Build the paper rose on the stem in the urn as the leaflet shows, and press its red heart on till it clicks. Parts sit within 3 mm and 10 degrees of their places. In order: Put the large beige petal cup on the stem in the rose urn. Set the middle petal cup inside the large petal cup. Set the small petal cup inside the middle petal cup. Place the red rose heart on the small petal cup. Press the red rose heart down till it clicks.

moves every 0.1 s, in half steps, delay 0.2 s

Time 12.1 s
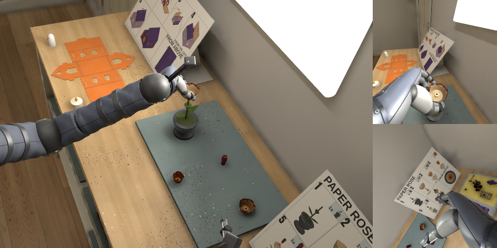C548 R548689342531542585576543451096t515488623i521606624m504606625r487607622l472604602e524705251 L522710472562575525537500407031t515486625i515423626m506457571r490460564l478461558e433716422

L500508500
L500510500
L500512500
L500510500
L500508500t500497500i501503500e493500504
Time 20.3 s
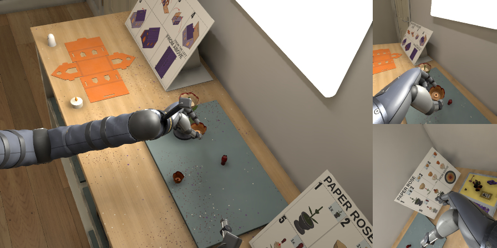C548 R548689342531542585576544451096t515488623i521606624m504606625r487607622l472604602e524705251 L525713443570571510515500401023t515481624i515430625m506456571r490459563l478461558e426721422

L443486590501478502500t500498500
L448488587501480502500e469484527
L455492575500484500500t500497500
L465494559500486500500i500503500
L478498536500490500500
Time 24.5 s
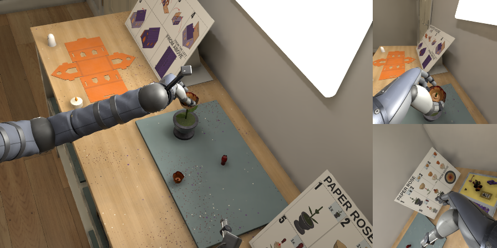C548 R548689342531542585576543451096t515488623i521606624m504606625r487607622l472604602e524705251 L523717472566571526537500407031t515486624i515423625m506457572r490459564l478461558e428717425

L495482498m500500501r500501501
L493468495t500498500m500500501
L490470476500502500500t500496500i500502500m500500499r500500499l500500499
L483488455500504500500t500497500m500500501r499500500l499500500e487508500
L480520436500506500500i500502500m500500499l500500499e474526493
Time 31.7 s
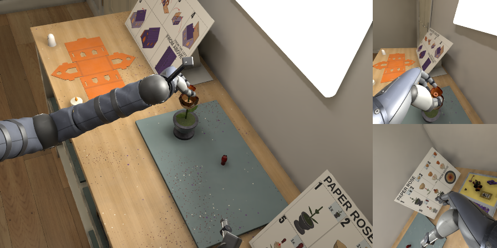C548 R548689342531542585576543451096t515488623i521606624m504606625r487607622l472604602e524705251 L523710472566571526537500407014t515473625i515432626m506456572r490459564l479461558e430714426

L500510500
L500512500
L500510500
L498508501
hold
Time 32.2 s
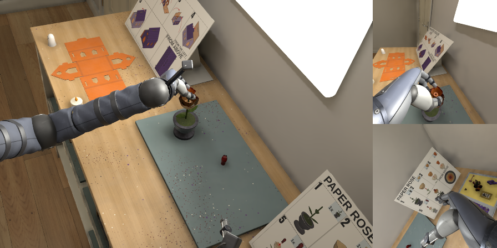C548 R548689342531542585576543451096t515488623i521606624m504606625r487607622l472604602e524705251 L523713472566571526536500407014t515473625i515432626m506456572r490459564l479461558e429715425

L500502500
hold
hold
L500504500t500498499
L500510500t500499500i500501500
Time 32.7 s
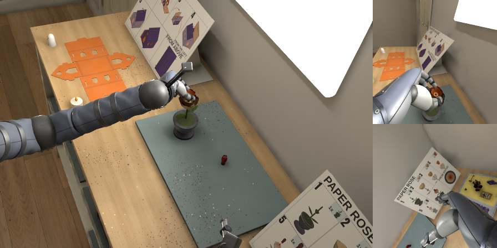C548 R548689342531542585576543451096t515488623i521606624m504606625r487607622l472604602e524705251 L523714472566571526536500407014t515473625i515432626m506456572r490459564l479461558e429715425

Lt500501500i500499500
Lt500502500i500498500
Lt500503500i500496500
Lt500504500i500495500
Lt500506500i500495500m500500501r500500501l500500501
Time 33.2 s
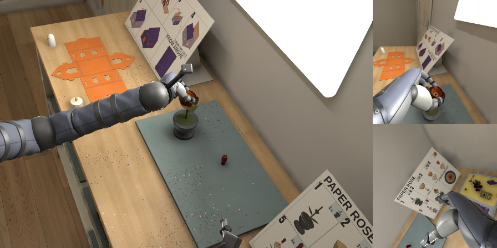C548 R548689342531542585576543451096t515488623i521606624m504606625r487607622l472604602e524705251 L523715472566571526536500407017t515475625i515431626m506456571r490459564l479461558e428716425

Lt500504500m500500502r500500502
Li500499500m500500502l500500502
L497490499
L494472497m500500501
L498464483t501497499i500503499
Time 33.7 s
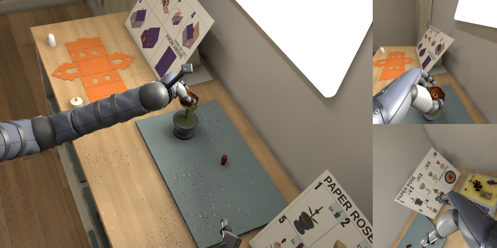C548 R548689342531542585576543451096t515488623i521606624m504606625r487607622l472604602e524705251 L523715472566571526536500407025t515481625i515425626m506457573r490459565l479461559e428716425

L509476457t501496499m500500499r500500499l500500499
L522500430t500498500i500502500m500500501r500501500l501500500e526506480
L534522413t500499500i500501500m500500499l500500499e528514467
L541544409m500500499r500500499e532522457
L545560416i500501500m500500501r500500501l500500501e530524453
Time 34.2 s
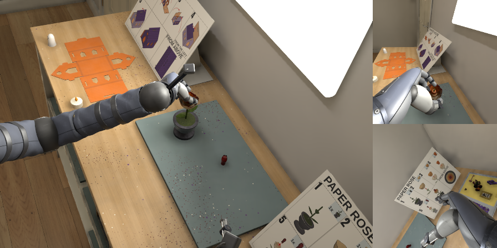C548 R547689342531542585576543451096t515488623i521606624m504606625r487607622l472604602e524705251 L526711461566571526537500407021t515478624i515428625m506457574r490460565l479461559e433717421

L546572431t500499500i500501500m500500501r499500500l501500500
L549582450m500500499r500500499
L548584466500500500500i500501500l500500498
L540576482t500501500m500500501r500500501l500500501
L528558490t500499500i500501500m500500501r500500501l500500501
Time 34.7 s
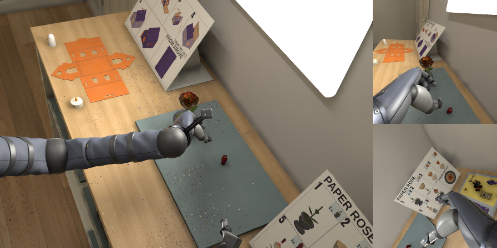C548 R548689342531542585576543451096t515488623i521606624m504606625r487607622l472604602e524705251 L538729442566571526537500407019t515477624i515429625m506457573r490460565l479461559e441722409

L516536496t500501500i499500500m500500501r500500501
L508518498e504496500
hold
hold
hold
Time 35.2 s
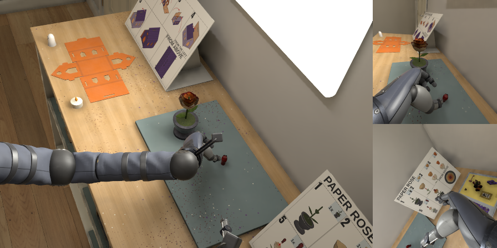C548 R548689342531542585576543451096t515488623i521606624m504606625r487607622l472604602e524705251 L544741440566571526537500407019t515477624i515429625m507457574r490460566l479461559e443722406

hold
hold
L511510503
L522522507
L531528507
L531530509
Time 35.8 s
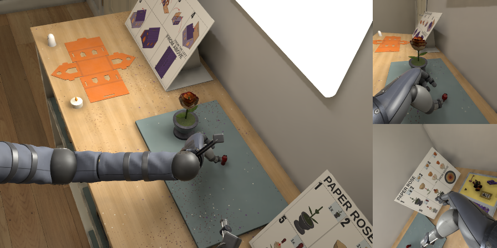C548 R547689342531542585576543451096t515488623i521606624m504606625r487607622l472604602e524705251 L547743441566571526537500407020t515478624i515429625m507457574r490460566l479461559e445721405

L526528507
L516524505t500497500i500504500
L511516503t500496500
L506510503i500505500
L503506501t500496500i501505500
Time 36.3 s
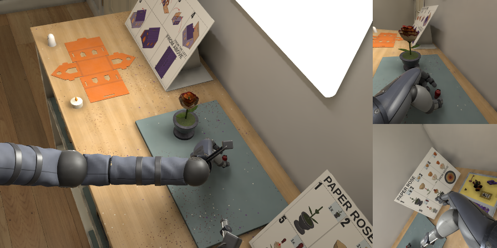C548 R548689342531542585576543451096t515488623i521606624m504606625r487607622l472604602e524705251 L553750443566571526537500407016t515475624i515432625m507457574r490460566l479461559e450718401

hold
Lt499497500i500505500
Lt500497500i500504500
Lt500497500i500505500
Lt500497500i500505500
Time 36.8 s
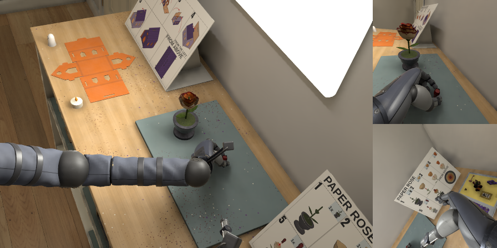C548 R548689342531542585576543451096t515488623i521606624m504606625r487607622l472604602e524705251 L553751443566571526537500407008t515470624i515439625m507457574r490460566l479461559e451718401

Lt500496500i501505500
Lt500498500i500502499
L500498500t500498499m500500498r500500498l500500498
L500482500
L498462501m500500497r500499498
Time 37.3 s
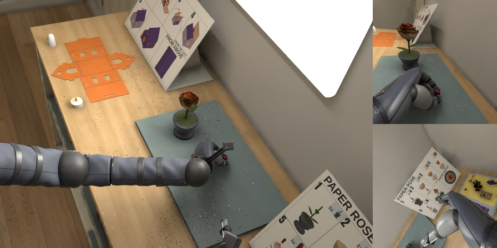C548 R548689342531542585576543451096t515488623i521606624m504606625r487607622l472604602e524705251 L553751443566571526537500407006t515469625i516441625m507457573r490460565l479461559e451718401

L492442502500498500500t500497499i500503499
L482428505
L469420509500496500500e484494531
L456420511500494500500
L445422515500494500500
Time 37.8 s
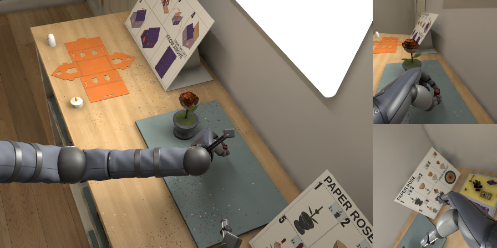C548 R548689342531542585576544451096t515488623i521606624m504606625r487607622l472604602e524705251 L549735444565571527538500408006t515469624i516441625m507456571r490459563l478461557e449717405

L436428520500492500500
L431436529500492500500
L427444538500492500500e465498541
L426454549500490500500e461496543
L428462557500490500500e459496539
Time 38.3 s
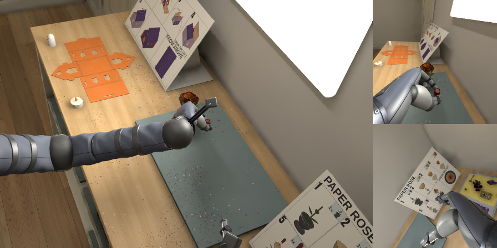C548 R548689342531542585576544451096t515488623i521606624m504606625r487607622l472604602e524705251 L532716450563571531544500410006t515469624i516441625m507457571r490459563l478461557e440718415

L433472562501492502500e458496535
L436478563501492502500e457496534
L447486554500494500500e462498526
L459492542500496500500e470498520
L474494527500496500500
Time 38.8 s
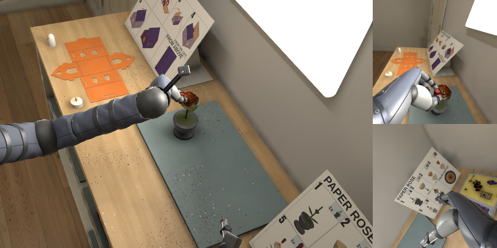C548 R547689342531542585576543451096t515488623i521606624m504606625r487607622l472604602e524705251 L514709466561571536551500414006t515469624i516441625m507457571r490459563l478461557e429717424

L488498515
L497500506
hold
hold
hold
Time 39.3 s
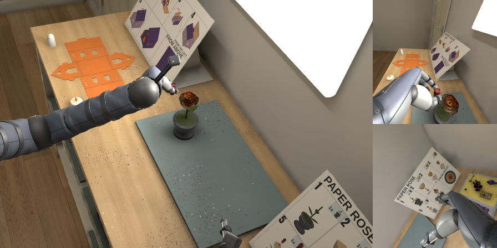C548 R548689342531542585576543451096t515488623i521606624m504606625r487607622l472604602e524705251 L510708471560571537552500415006t515469624i516441625m507457571r490459563l478461557e426716426

hold
L519502502
L538502503
L549502504
L552504505
L539502505
L521502502
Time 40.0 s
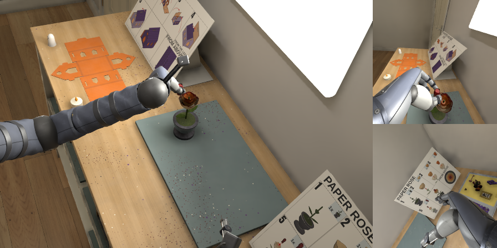C548 R548689342531542585576543451096t515488623i521606624m504606625r487607622l472604602e524705251 L518709471560571537552500415006t515469624i516441625m507457571r490459563l478461557e434714423

L509504500
L502506499
L500508500
L500508500
L500510500
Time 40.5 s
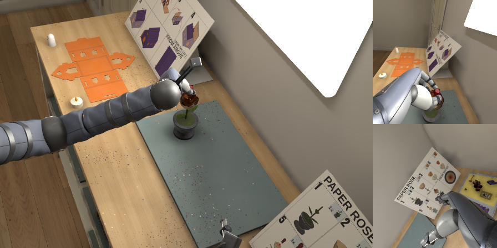C548 R548689342531542585576543451096t515488623i521606624m504606625r487607622l472604602e524705251 L523710472560571537552500415006t515469624i516441625m507457571r490459563l478461557e436713422

L498512501
L498512501
L500508500
hold
hold
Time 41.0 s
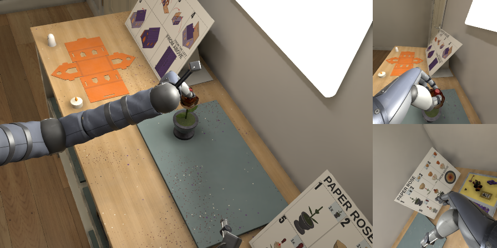C548 R548689342531542585576543451096t515488623i521606624m504606625r487607622l472604602e524705251 L523713472560571537553500415006t515469624i516441625m507457571r490459563l478461557e435714422

hold
L498500501t500498500i500501500
Lt500499500i500501500
L500502500t500502500i500499500
Lt500503500i500497500
Lt500504500i499496500
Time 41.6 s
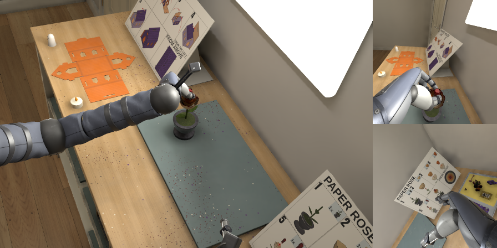C548 R548689342531542585576543451096t515488623i521606624m504606625r487607622l472604602e524705251 L523713472560571537552500415006t515470624i516441626m507457571r490459563l478461557e435714422

Li499494500m500500501
Lt500501500m500500502r500500502l500500501
Li500496500l500500502
L499496498m500500502
L499484498r500501501
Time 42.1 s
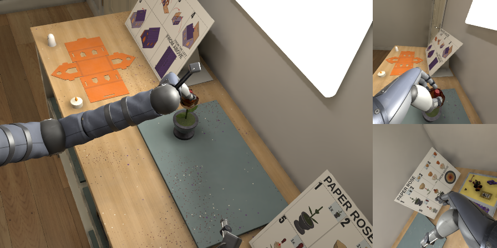C548 R548689342531542585576543451096t515488623i521606624m504606625r487607622l472604602e524705251 L523713472560571537552500415013t515474624i515435625m507457572r490459564l478461558e435714422

L500470500e506484511
L505468493
L510478484
L515490477
L513500477m499500501
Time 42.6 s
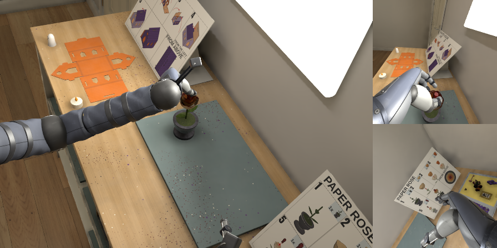C548 R547689342531542585576543451096t515488623i521606624m504606625r487607622l472604602e525705251 L524708471560571537552500415014t515473624i515433625m507457574r490460566l478461559e438712423

L509508486
L503514496
L500516500
L500516500
L499518498
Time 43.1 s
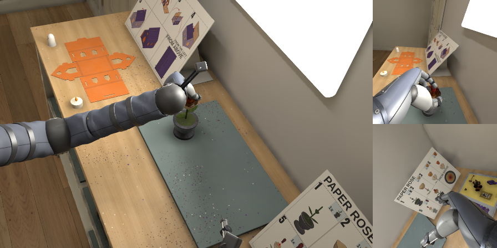C548 R548689342531542585576543451096t515488623i521606624m504606625r487607622l472604602e525705251 L526709467560571537553500415014t515473624i515433625m506457574r490460566l478461559e439712421

L500522500i499499500
L501526502
L501528502
L501528502i497497501
Li497496501
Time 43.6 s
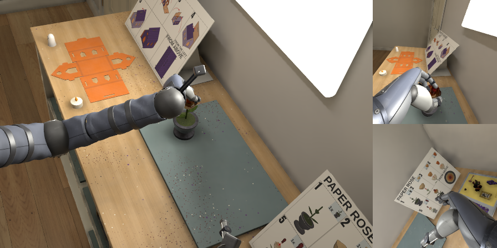C548 R547688342531542585576543451096t515488623i521606624m504606625r487607622l472604602e524705251 L526710467561569538553501415013t515473624i517435625m506457574r490460566l478461559e438714420

hold
Li496495501
L501524502
L502510504i495495501
L502490504i495495501
L501468502i496495501
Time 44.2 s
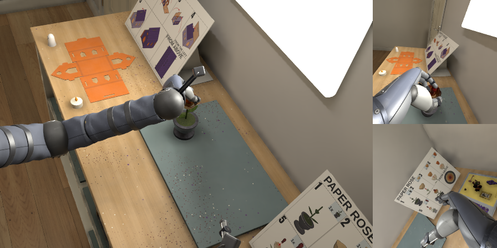C548 R547689342531542585576543451096t515488623i521606624m504606625r487607622l472604602e524705251 L526710467561569538552501415013t515473624i516434625m506457574r490460566l478461559e438713420

L501442502t500504500i497494500e515468512
L499424498t500513500i500490499e519458515
L497418499t500520500i500483499
L500428500t500520500i501483499
L501442502
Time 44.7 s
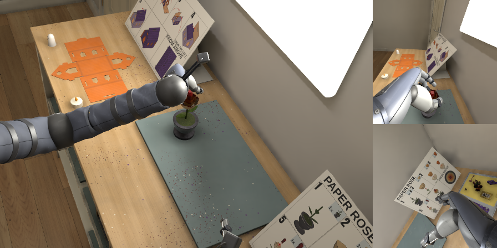C548 R547689342531542585576543451096t515488623i521606624m504606625r487607622l472604602e524705251 L526697467560571537553500415027t515481624i514423626m506456575r490460566l478461559e443705423

L500460500
L499476498
L500490500
hold
hold
